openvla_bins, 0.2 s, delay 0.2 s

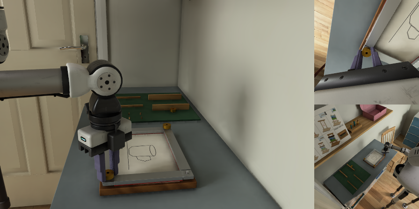R -113 156 594, -3 94 34, 66 -24 71, 25. Base. Camera 402, 2 -94 -34

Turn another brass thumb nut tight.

128 128 128 126 205 156 39 128 128 128
